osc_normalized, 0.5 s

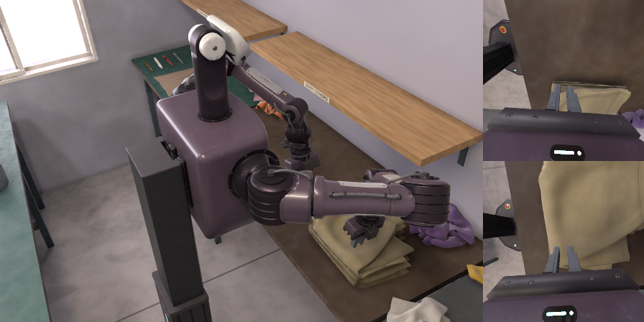R 430 -104 117, 0 21 -98, 100 0 0, 14. L 425 172 138, 1 -24 -97, 100 0 1, 12. Base. Camera -269 -855 1176, 33 73 -59, 89 -45 -7

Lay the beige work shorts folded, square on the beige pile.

[-0.041, -0.057, -0.006, -0.056, 0.002, 0.001, 0.74, -0.034, -0.260, -0.015, 0.041, 0.003, 0.000, 0.78, 0.000, 0.000, 0.000]
